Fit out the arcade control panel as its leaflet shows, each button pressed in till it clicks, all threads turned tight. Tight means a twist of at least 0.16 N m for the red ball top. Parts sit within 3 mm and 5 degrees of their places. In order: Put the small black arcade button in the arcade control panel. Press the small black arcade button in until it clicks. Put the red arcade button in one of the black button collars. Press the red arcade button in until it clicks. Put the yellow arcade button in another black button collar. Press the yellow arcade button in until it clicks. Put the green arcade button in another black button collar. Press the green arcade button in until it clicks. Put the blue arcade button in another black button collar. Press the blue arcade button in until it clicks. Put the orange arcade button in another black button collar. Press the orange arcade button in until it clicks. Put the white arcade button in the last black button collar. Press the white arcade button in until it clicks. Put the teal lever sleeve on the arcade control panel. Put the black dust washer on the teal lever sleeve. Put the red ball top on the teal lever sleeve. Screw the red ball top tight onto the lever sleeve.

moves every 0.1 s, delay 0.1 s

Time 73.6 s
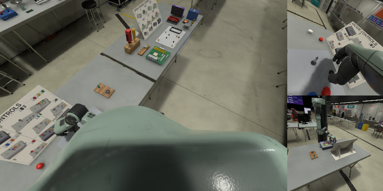C562 R380679276489599498403489478052t519520648i531591650m508591650r487548580e482663251

R464502464500499499500
R465503462500499498500
R467503460500499498500
R470503458501499498500
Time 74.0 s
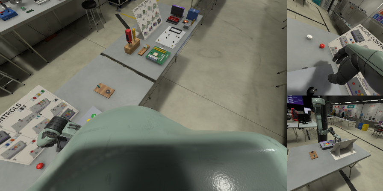C562 R363680260493600498403493478052t519520648i531591650m508591650r487548580e471661251

R473503457501499498500
R475503455500499499500
R478504454500499499500
R481504453500499498500
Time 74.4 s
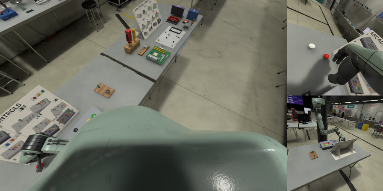C562 R351682241497600499403497476052t519520648i531591650m508591650r487548580e460658247

R484504452
R487504451500500499500
R491503454
R494502460500499500500
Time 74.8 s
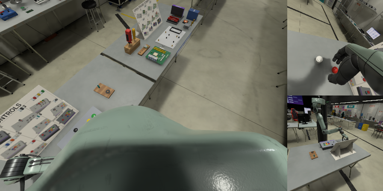C562 R343684220500600500403500475052t519520648i531591650m508591650r487548580e452655240

R498502469
R500502479
R500501490
hold
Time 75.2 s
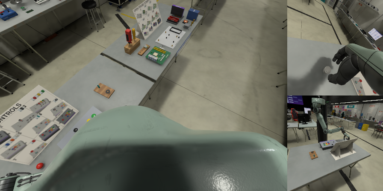C562 R342685206500600500403501475052t519520648i531591650m508591650r487548580e450654235

hold
hold
hold
R500506500t500503501i500496500m500496500
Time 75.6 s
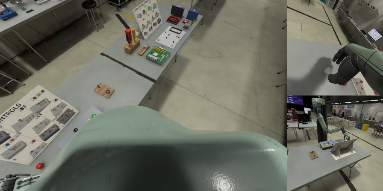C562 R341685205500600500403500475052t519520648i531591650m508591650r487548580e449654235

R499514500t500505501i500495500m500494500
R499520500t500505500i500495500m500494500
R500521500t500506500i500495500m500494500
R501518500t500505500i500495500m500494500
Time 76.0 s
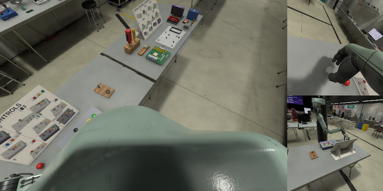C562 R341690205500600500403500474043t519524649i531587650m508586650r487548580e450654235

R501513500t500505500i500495500m500494500
R500507500t500505500i500494500m500494500
Rt500505500i500494500m500494500
Rt500501500i500494500m500497500
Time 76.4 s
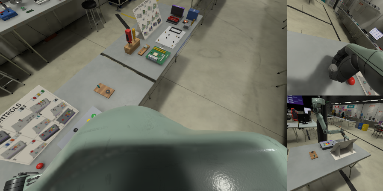C562 R341697205500600500403500474030t520530649i531580650m508579650r487548580e452655236

Rt500502499i500499500m500498499
Rt500508498i500498499m500496498r500500499
Rt501513497i499497498m500495497r500500496
Rt501515496i499494498m500493497
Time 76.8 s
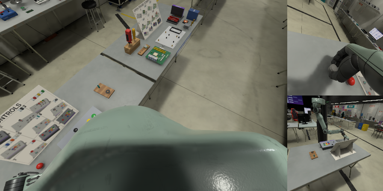C562 R341697205500600500403500475028t520530649i531578650m508577650r487548580e452655236

Rt501514497r500500496
Rr500500497
Rr500500497
Rr500500497
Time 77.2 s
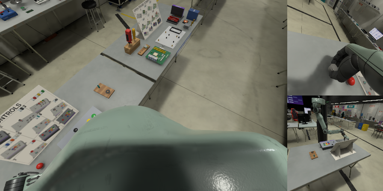C562 R341697205500600500403500475026t520532649i531577650m508577650r487548574e452655236

Rr500501497
R500498501
R501491505r500501497
R502484510
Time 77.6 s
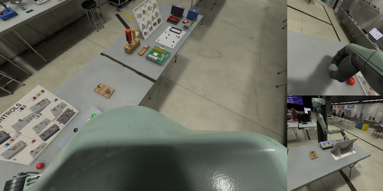C562 R341696205500600500403500475026t520532649i531577650m508577650r487549571e452655236

R504480522
R507478534500501499500r500502498
R510480541
R513483545501501499500
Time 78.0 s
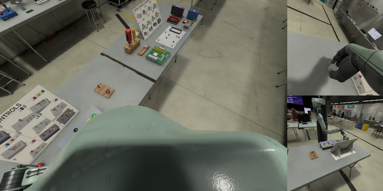C562 R343688215500600500403500475026t520532649i531577650m508577650r487550568e453655239

R517486546501502498500
R519487546501502497500
R521489545501502497500
R522490545501502497500
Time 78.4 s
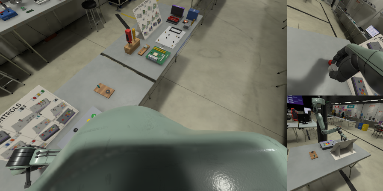C562 R350681235502600500403502478026t520532649i531577650m508577650r487552567e456657245

R524491544501503496500
R527492543501503496500
R529493542501503497500
R530493541501503496500
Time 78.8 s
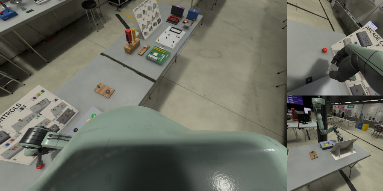C562 R361677254506600501402506481026t520532649i531577650m508577650r487552567e461659251

R532494539501502496500
R534495538501502496500
R536496536501503496500
R537497535501503497500
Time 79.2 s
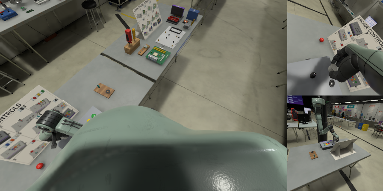C562 R376674272510600501402510485026t520532649i531577650m508577650r487552567e467660255

R539498533501502497500
R541499531500502496500
R542501529500502497500
R543503527
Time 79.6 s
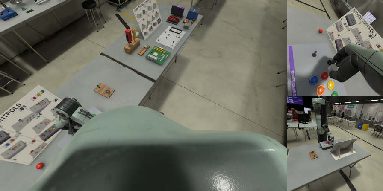C562 R393672286513599501401513489026t520532649i531577650m508577650r487552567e474661257

R540506523501501498500
R536510518
R525513512
R513513506
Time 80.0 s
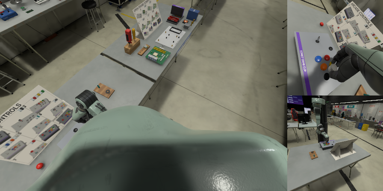C562 R411675296514599501401514491026t520532649i531577650m508577650r487552567e483663254

R505509502
hold
hold
hold
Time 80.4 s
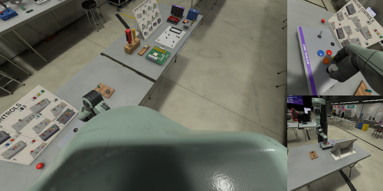C562 R414679298515599502402515491026t520532649i531577650m508577650r487552567e486663252

hold
R502506500500500499500
R504512501
R503511501
R501506500
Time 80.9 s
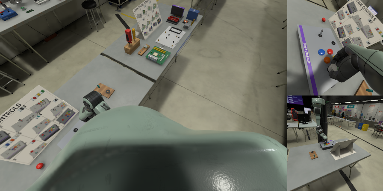C562 R415681298516599501402516491026t520532649i531577650m508577650r487552567e487663252

R499502500
R497501500500500501500
R500502500500500506500
R504503500499500509500
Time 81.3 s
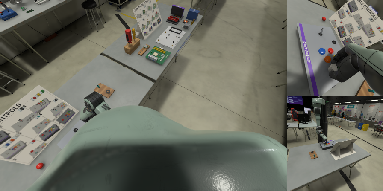C562 R415683298515599501402516491026t520532649i531577650m508577650r487552567e487663251

R504502500499500507500
hold
hold
hold
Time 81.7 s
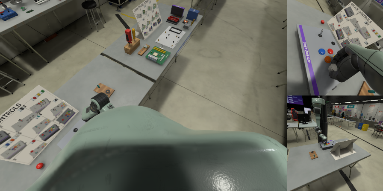C562 R415684298506600500401506491026t520532649i531577650m508577650r487552567e491664247

R500500500
hold
R501500500500500502500t500506499i500497499m500497499
R502502500500500505500t500499500i500499500m500499500
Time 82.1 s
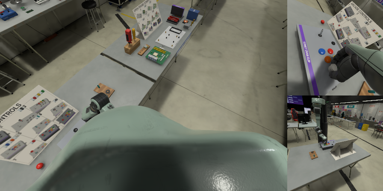C562 R415684298506600501401506491026t520532649i531577650m508577650r487552567e491664247

R503502501500500505500i500501500m500501500
R502501500
R501502500t500500499i500501500m500501500
Rt500499500i500501500m500501500
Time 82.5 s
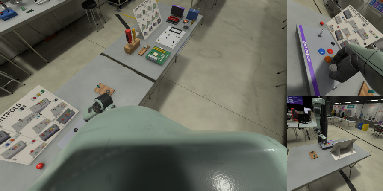C562 R416685298500600500400500491029t520530649i531579650m508578650r487552567e493664245

R500500500t500495500i500506500m500505500r500500501
R500498500t500493500i500509500m500510500r500498506
R500495500t500491500i500511500m500512500r500497508
R500492500r500497508
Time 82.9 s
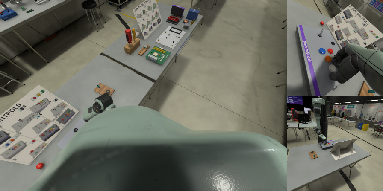C562 R416685298501600500400501491038t520526649i531584650m508583650r487551569e493664245

R496490500499500503500t500497500r500499506
R488489500499500506500r500500504
R483492500499500508500
R480498500499500509500
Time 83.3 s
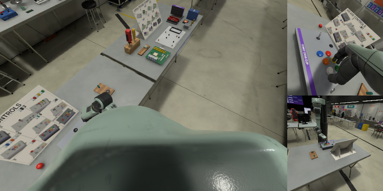C562 R413680298496600500401496491052t520521649i531592650m508592650r487548578e492664246

R484505500499500507500r500500501
R493509500
R498510500
R500511500
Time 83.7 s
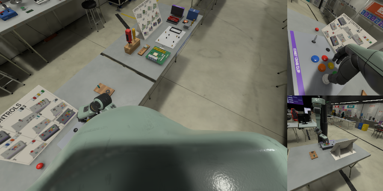C562 R407682298487599498401487490052t520521649i531592650m508592650r487548580e492664245

R500511500
R500510500500500501500
Rt499499501
hold
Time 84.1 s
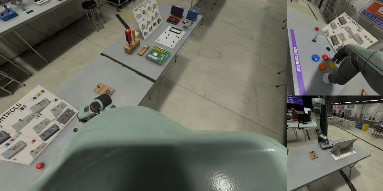C562 R406683299487599499401487491051t520522648i531592650m508592650r487548580e492664246

Rt498498501
R499505499
R499496499
R499490504t499497501
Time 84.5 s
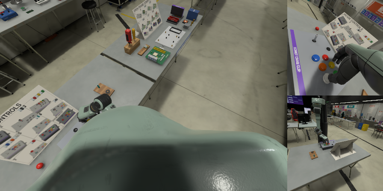C562 R407682298488599499401488491051t519521649i531592650m508592650r487548580e492664246

R499488513t500499500
R498491524500501500500t501501500
R497496536500503499500
R495499545500506499500
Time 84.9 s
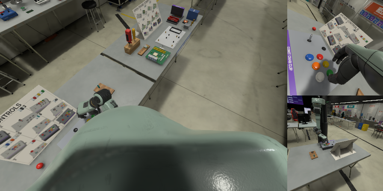C562 R406678306487599499401487492053t519520649i531592650m508592650r487548580e489664250

R494501549500510498500
R494502550500513496500
R495502550500515496500
R495503551500516496500
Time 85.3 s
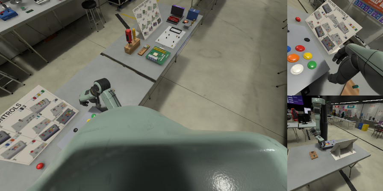C562 R404679328491600499401491508052t519520649i531592650m508592650r487548580e481661263

R494504551500516495500
R493504551501515496500
R494504550501513496500
R495503548501511497500
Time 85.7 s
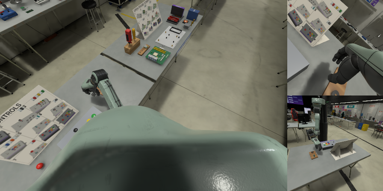C562 R402681351497600499405498530052t519520649i531592650m508592650r487548580e475657276

R495503545501508498500
R496503536501505499500
R497502526
R499501515
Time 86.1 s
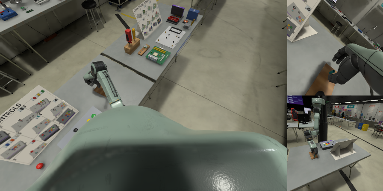C562 R400683369500600499408501540052t519520649i531592650m508592650r487548580e469651289

R500500505
hold
hold
hold
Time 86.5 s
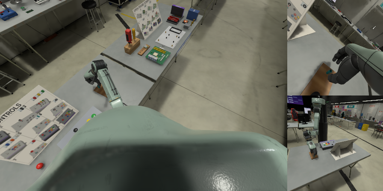C562 R400683371500600500408500540052t519520649i531592650m508592650r487548580e468649291

hold
R502510502t500504500i500496500m500496500
R504519503t500506500i500495500m500494500
R503521502i500495500
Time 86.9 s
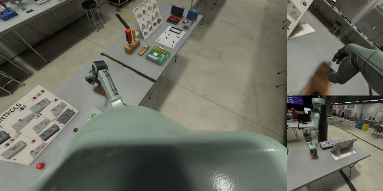C562 R400686372500600500408500540048t520522649i531590650m508590650r487548580e469649291

R501518500t500505500i500495500m500494500
R501511500t500505500i500495500m500494500
Rt500505500i500495500m500494500
R500499500t500505500i500495500m500494500
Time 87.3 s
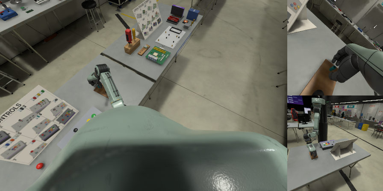C562 R401692372500600500408500540035t520529649i531583650m508582650r487548580e470650290

Rt500506500i500495500m500494500
Rt500506500i500495500m500494500
Rt500506500i500495500m500494500
Rt500506500i500495500m500494500
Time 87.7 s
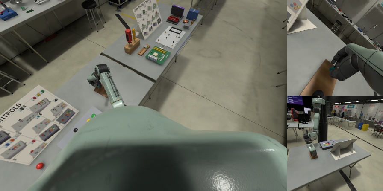C562 R401692372500600500408500540021t520536649i531577650m508575650r487548580e470650290

Rt500506500i500495500m500494500
Rt500506500i500494500m500494500
Rt499506500i500494500m500494500
Rt499506500i500494500m500494500
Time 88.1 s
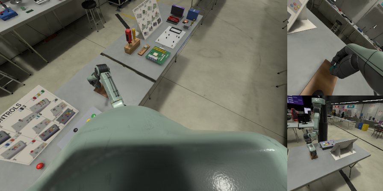C562 R401692372500600500408500540007t520543649i531570650m508567651r487548580e470650290

Rt500501499i499494500m500498499
Rt501506498i499498499m500497498
Rt501511496i499497498m499496497r500500497
Rt501513496i499497498r500500496
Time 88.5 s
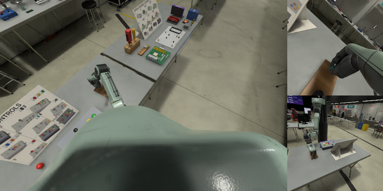C562 R401692372500600500408500540003t520543649i531567651m508565650r487548580e470650290

Rt501510497
Rt501507498i498494498m500498499r500500497
Rr500500497
Rr500500497
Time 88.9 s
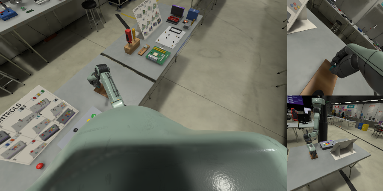C562 R401692372500600500408500540001t519546648i531569650m508563649r487549575e470650290

Rr500500497
R500499500m500499500r500501497
R500492500
R500485498r500501497
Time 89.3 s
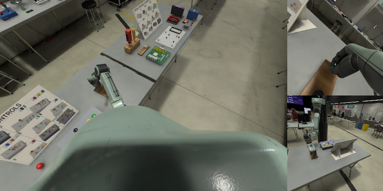C562 R401691372500600500408500540001t519546649i531569650m508563649r487549571e470650290

R499484488
R497487476
R495488462m500498499r500502499
R494489453t502509497i499493497
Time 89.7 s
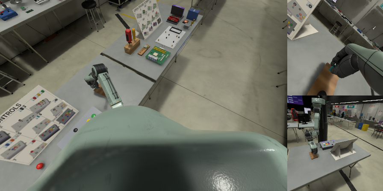C562 R400685364500600500409500540001t519546649i531569650m508563650r487550568e470652287

R494490449500501500500t502510497i499492497m500497499
R494490448
R494490448499501499500
R494491448
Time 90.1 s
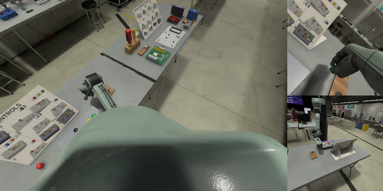C562 R397680342500600501409499542000t519546648i532568650m508563650r487552568e473658272

R494491448499501500500
R494491447499501500500
R494492447499501500500
R494492448499501500500
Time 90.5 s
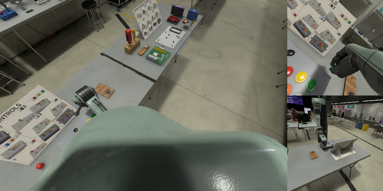C562 R395675319500600501410500543000t519546648i532568650m508563650r487552568e477661260

R494492448499501500500
R494492449499501500500
R494492448499501500500
R494492448
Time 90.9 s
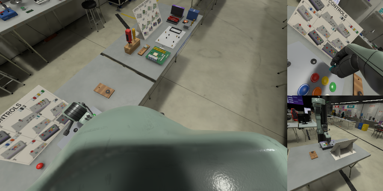C562 R392672295500600501411499545000t519546648i532568650m508563650r487552568e482663251

R493493448499501500500
R494494449
R494495452
R495496457
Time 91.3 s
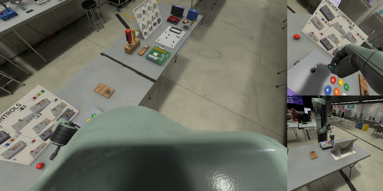C562 R389669272500600501412499547000t519546648i532568650m508563650r487552568e485663247

R496499467
R497502479
R498502490
Ri497491497m500498499
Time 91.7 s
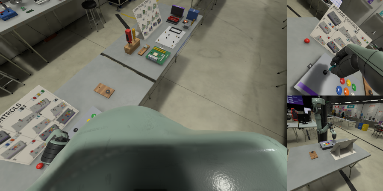C562 R388669259500600501412500547000t519546648i532568650m508563650r487552568e485663245

Rt502506499i498493498m500500499r499500499
hold
Rt502507498
hold
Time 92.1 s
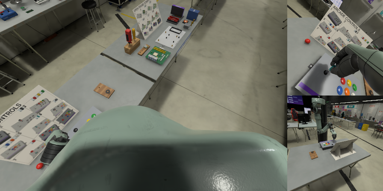C562 R387669259500600500411500546001t519545649i531568650m508563649r486552567e485663245

hold
R500502501
R500504501
R501506501
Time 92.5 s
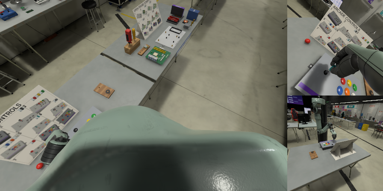C562 R387669259500600500411500546001t519546649i531568650m508564649r486552567e485663245

R501507500
R500508500
R500509500
R501511500
